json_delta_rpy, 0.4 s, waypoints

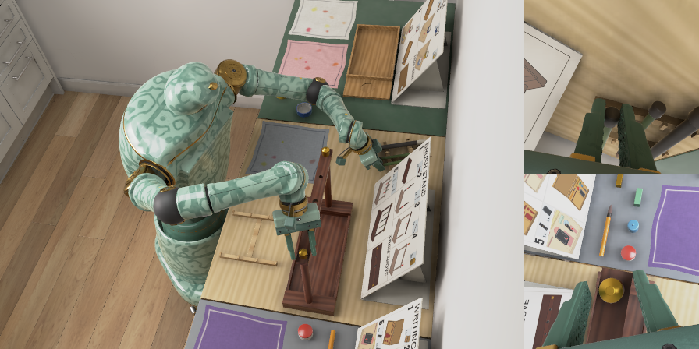R 638 -259 315, 30 -38 -88, -80 -60 -1, 42. L 645 268 48, 40 24 -89, -59 81 -4, 14. Base. Camera 1034 -888 1627, -37 49 -79, 87 47 -12

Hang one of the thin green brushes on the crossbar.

{"right": {"position": {"x": -35.3, "y": 18.2, "z": 21.1}, "rotation": {"roll": 1.8, "pitch": 4.2, "yaw": 10.5}}, "left": {"position": {"x": -19.6, "y": -73.8, "z": 124.5}, "rotation": {"roll": -18.8, "pitch": 5.5, "yaw": 13.3}, "grip": 0.00}, "base": {"forward": -0.1, "left": 0.0, "turn_left": 0.0}}
